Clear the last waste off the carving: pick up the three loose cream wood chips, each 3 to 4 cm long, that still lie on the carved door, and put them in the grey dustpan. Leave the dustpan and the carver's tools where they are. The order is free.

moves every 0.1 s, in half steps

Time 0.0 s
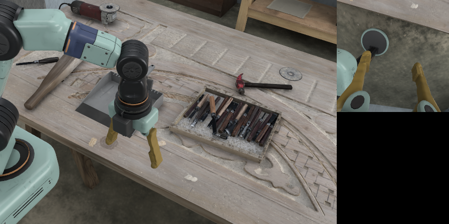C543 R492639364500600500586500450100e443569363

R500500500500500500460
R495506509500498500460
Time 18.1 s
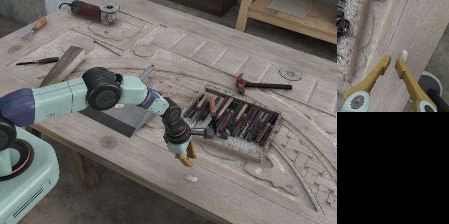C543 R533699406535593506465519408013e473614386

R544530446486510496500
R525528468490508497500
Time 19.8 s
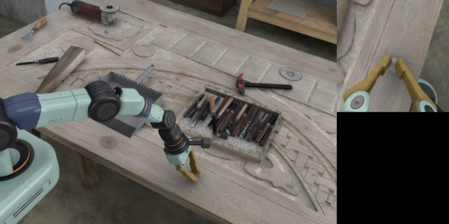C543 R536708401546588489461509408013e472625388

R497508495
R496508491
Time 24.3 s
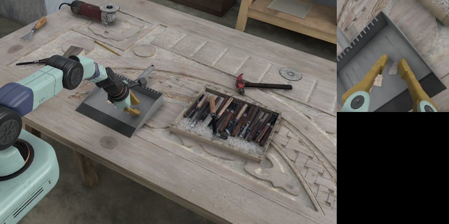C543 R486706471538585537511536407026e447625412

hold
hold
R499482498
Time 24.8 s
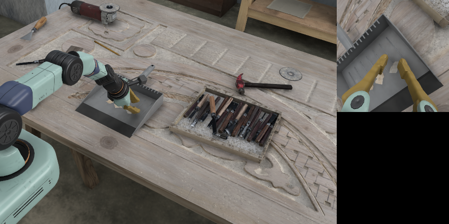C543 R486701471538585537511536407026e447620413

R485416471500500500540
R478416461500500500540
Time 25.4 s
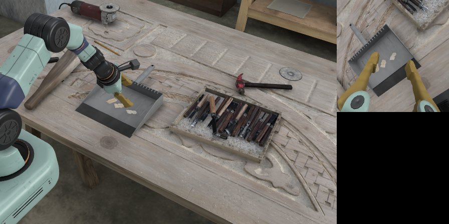C543 R480681462537585538512536408066e444594407

R499498496
hold
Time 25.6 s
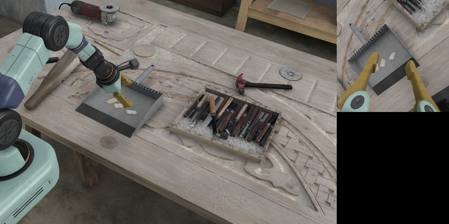C543 R480681461537585537512536407071e444594406

hold
hold
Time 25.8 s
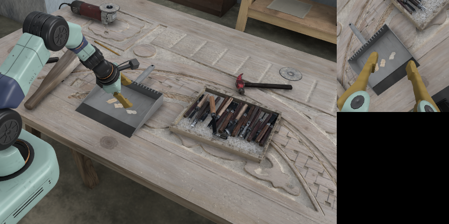C543 R480681461537585537512536407071e444594406

hold
hold
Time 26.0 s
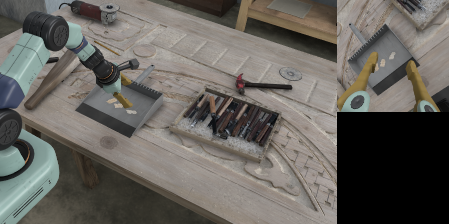C543 R480681461537585537512536407071e444594406

hold
hold
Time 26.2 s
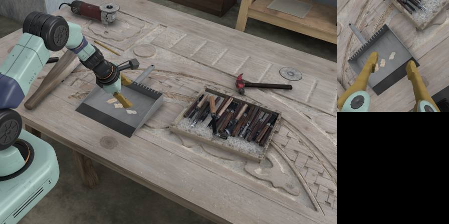C543 R480681461537585537512536407071e444594406

hold
hold
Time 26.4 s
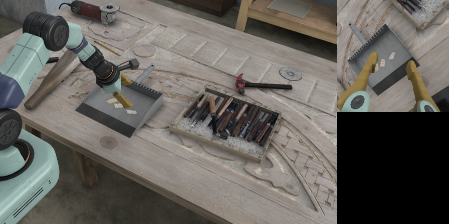C543 R480681461537585537512536407071e444594406

done
